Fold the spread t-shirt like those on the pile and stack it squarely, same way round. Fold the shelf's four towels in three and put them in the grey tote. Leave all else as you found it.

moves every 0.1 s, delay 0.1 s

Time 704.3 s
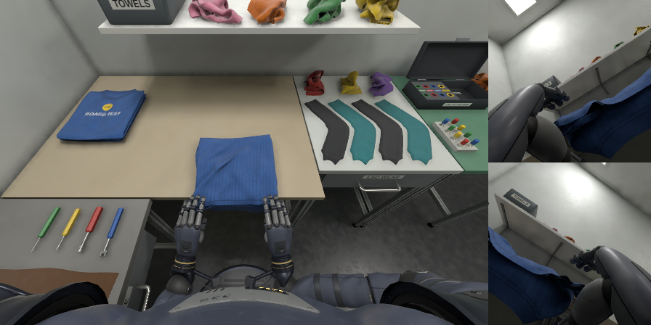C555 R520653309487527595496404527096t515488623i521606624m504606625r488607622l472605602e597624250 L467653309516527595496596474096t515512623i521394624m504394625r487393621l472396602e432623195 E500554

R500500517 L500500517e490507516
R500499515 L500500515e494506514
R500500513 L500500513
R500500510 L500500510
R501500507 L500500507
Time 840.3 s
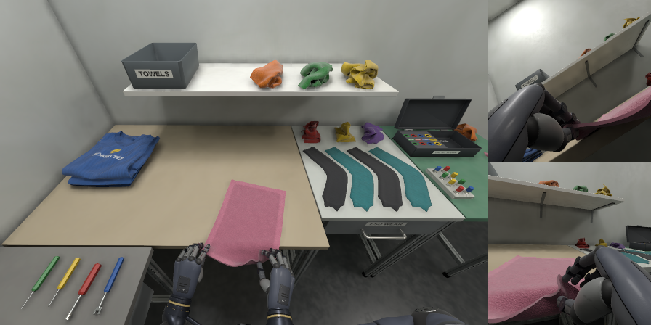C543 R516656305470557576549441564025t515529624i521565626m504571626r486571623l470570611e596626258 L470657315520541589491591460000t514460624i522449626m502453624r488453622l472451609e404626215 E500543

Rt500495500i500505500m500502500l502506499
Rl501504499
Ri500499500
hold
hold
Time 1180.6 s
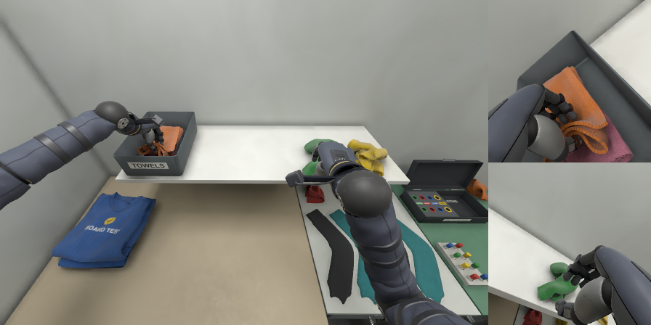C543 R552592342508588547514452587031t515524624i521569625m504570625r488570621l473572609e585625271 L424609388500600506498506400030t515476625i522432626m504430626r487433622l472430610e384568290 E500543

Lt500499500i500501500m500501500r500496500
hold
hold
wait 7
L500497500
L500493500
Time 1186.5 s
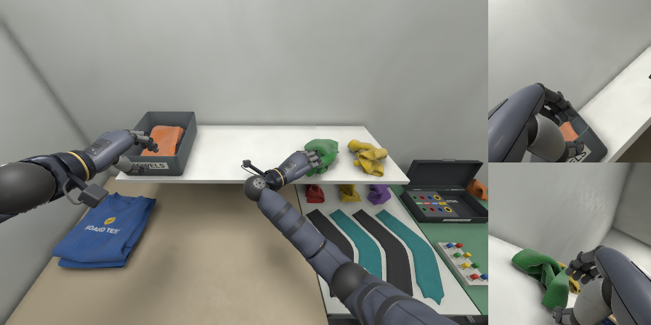C543 R555615366567562541553422532051t515514624i521579625m504579625r488580621l473582609e563625280 L442581339521582553470557423034t515478625i521429625m504428625r488428622l473426609e363558244 E500543

R501493500494494503500i500495500m500495500l500494500
R501492500492492504500t500504500i500495500m500495500r500496500l500497500 L500500500
R501490501490490505500t500507499m500498500
R501490501488489506500t500502500m500498500l500499500
R501490501488489506500t500508498i500495499m500497499e509496504
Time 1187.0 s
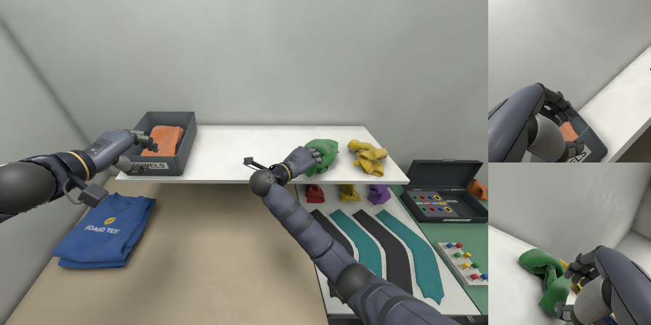C543 R555612366559570540553429546037t515520624i521573625m504573625r488574621l472575609e565625280 L442581340521582553470557423034t515478625i521429625m504428625r488428622l473426609e363558244 E500543

R501491502488488506500t500499500i500501500m500499500
R502492502488488506500i500501500
R502494502488489506500
R501496502488489505500
R501498503487490503500
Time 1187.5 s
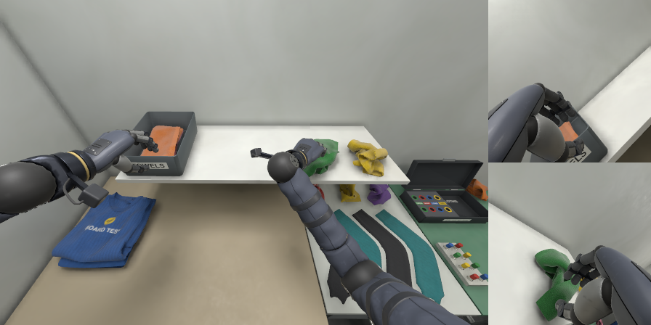C543 R555608367540586533547450573033t515523624i521571625m504571625r488572621l472574609e569623283 L442581340521582553470557423034t515478625i521429625m504428625r488428622l473426609e363558244 E500543

R501499504486491501500
R500499505485491499500
R500500506485491499500
R501501507485492499500
R502501507484492498500
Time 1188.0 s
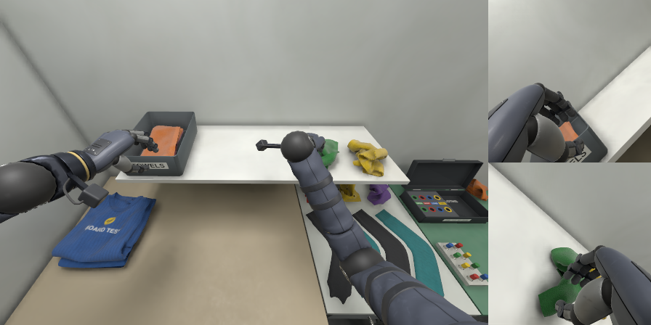C543 R555608369534593515533473591033t515523624i521571625m504571625r488572621l472574609e569618289 L442581340521582553470557423034t515478625i521429625m504428625r488428622l473426609e363558244 E500543

R502500508484492498500
R501501508485492498500
R501502507485491499500
R502503506485491499500
R502503506485492498500
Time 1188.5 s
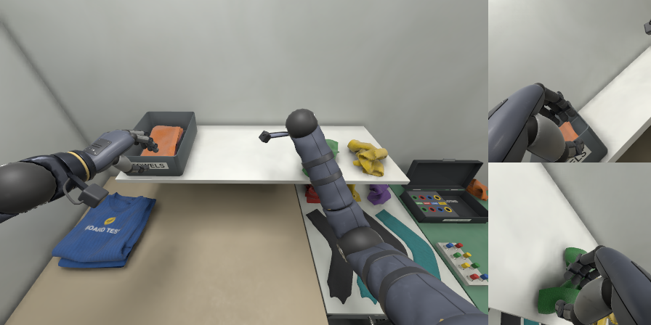C543 R556609372536593493517501598033t515523624i521571625m504571625r488572621l472574609e568610297 L442581340521582553470557423034t515478625i521429625m504428625r488428622l473426609e363558244 E500543

R502503505485492498500
R502504505485492498500
R502507503485492497500
R502509502486492495500
R502514500488493493500
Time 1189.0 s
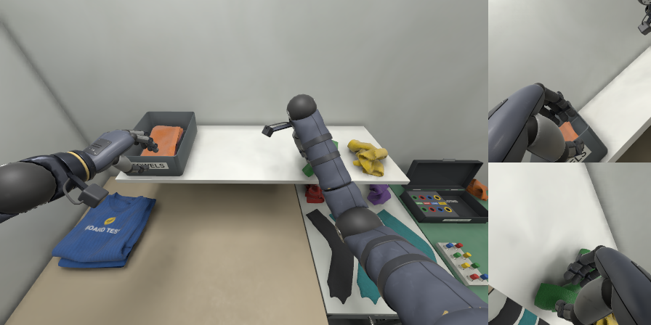C543 R557611374543586472503529596033t515523624i521571625m504571625r488572621l472574609e566602303 L442581340521582553470557423034t515478625i521429625m504428625r488428622l473426609e363558244 E500543

R503517499490494493500
R503515499493496495500
R502510499496497497500
R501506499498499498500
hold
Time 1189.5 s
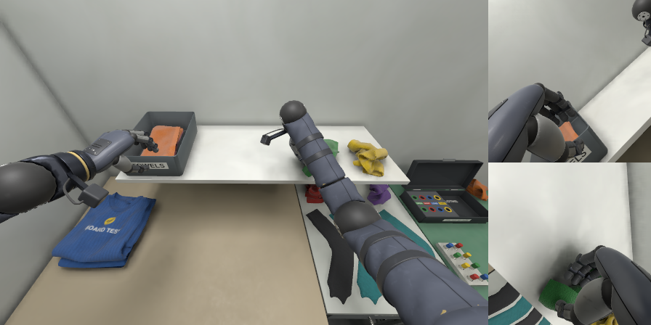C543 R559618373554576463498545589033t515523624i521571625m504571625r488572621l472574609e565600305 L442581340521582553470557423034t515478625i521429625m504428625r488428622l473426609e363558244 E500543

R500500500500500500500
hold
hold
R500502500
R500505499
R501505497
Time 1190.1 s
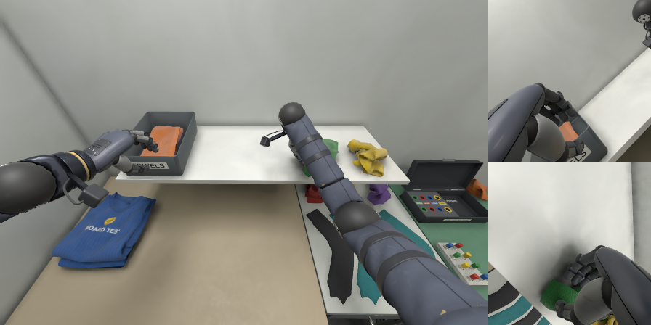C543 R559619373555575463498546589033t515523624i521571625m504571625r488572621l472574609e565600305 L442581340521582553470557423034t515478625i521429625m504428625r488428622l473426609e363558244 E500543

R502502495
R502500493
R502500492
R503500492
R503500492
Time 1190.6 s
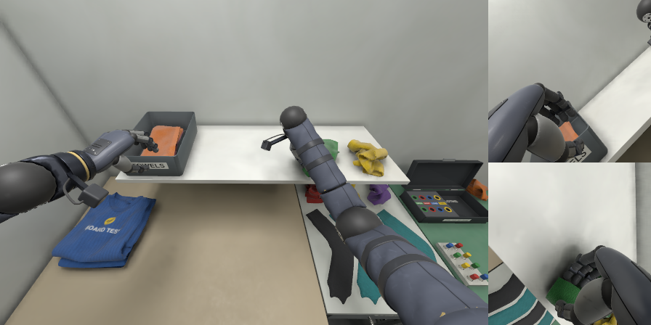C543 R559620370555575463498546589033t515523624i521571625m504571625r488572621l472574609e567602303 L442581340521582553470557423034t515478625i521429625m504428625r488428622l473426609e363558244 E500543

hold
hold
hold
hold
hold
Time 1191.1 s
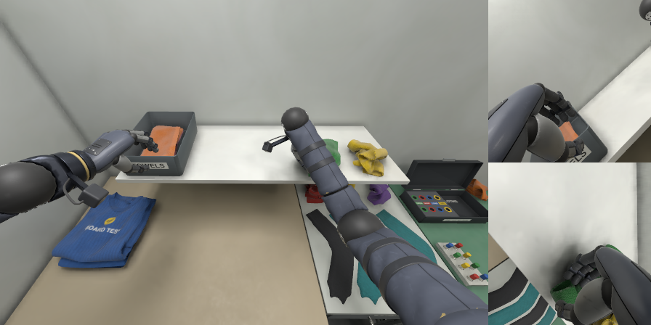C543 R560620369555575463498546589033t515523624i521571625m504571625r488572621l472574609e568604302 L442581340521582553470557423034t515478625i521429625m504428625r488428622l473426609e363558244 E500543

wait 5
Ri500501501
hold
hold
hold
R500500500t500499500m500501500
R499495500501499501500t500493501i500508500m500506500r500505500l500506500
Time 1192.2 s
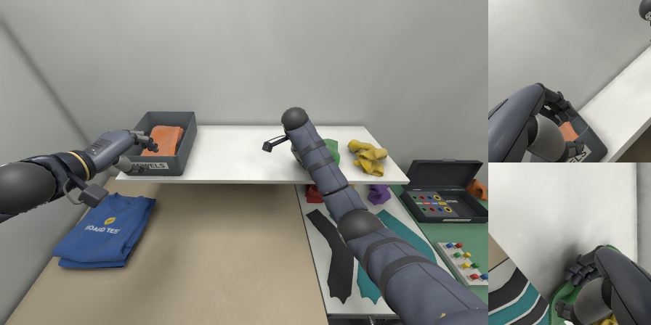C543 R560620369555575463498546589033t515523624i521571626m504571625r488572621l472574609e568604302 L442581340521582553470557423034t515478625i521429625m504428625r488428622l473426609e363558244 E500543

R498488500503499503500i500509499e508496502
R497479500506498506500t500495500i500506499e521488504
R497474500508498508500i500501500l500501500e523487503
R499477498510498509500i500499500e518496498
R500483496511499510500
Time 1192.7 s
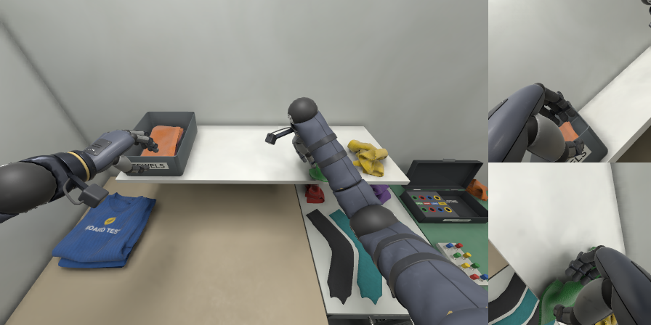C543 R558611369548583472491536593046t515517624i521579625m504577625r488577621l472580609e574600303 L442581340521582553470557423034t515478625i521429625m504428625r488428622l473426609e363558244 E500543

R501487493512499510500i500499500
R502489491513500509500
R502491487514500508500
R502492485514500508500
R502493483513500508500
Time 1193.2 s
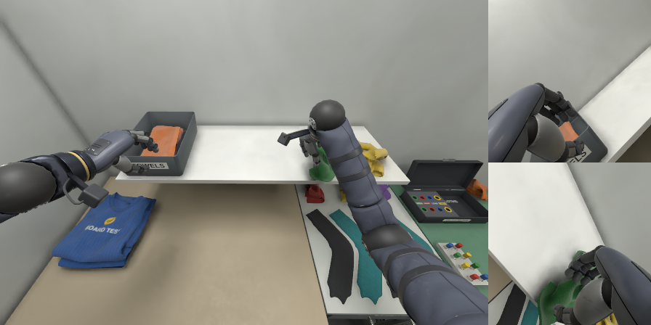C543 R558605366535593493486513598046t515517624i521577626m504577625r488577621l472580609e581607296 L442581340521582553470557423034t515478625i521429625m504428625r488428622l473426609e363558244 E500543

R502494483513500508500
R502495482513500509500
R502497481513500509500
R503498481513500508500
R503499482513500508500
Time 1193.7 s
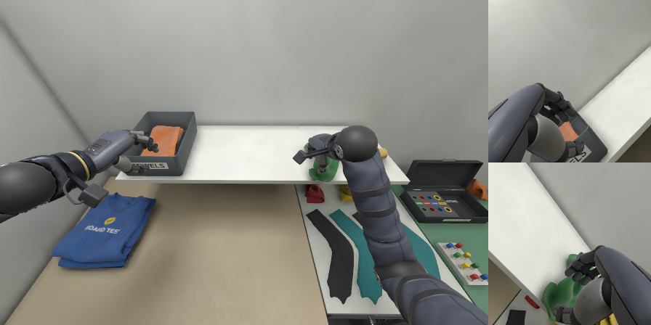C543 R558602356518596520486482597046t515517624i521577626m504577625r488577621l472580609e587617283 L442581340521582553470557423034t515478625i521429625m504428625r488428622l473426609e363558244 E500543

R503500483514501507500
R503502483514503505500
R502505483514504504500
R502507483515504504500
R504508482515504504500
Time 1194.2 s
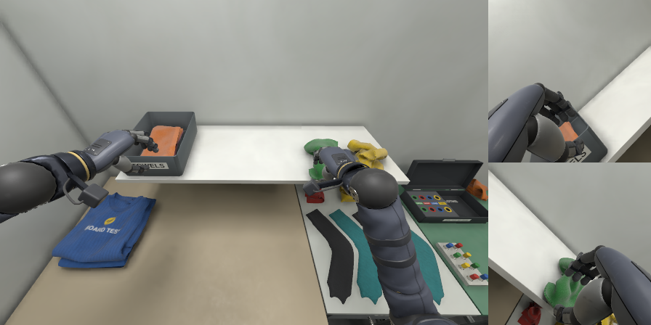C543 R559603349510590542492459591046t515517624i521577626m504577625r488577621l472580609e589628263 L442581340521582553470557423034t515478625i521429625m504428625r488428622l473426609e363558244 E500543

R505510481515504504500
R506513481515504504500
R506514481514504504500
R505513483513504503500
R504512485512504502500
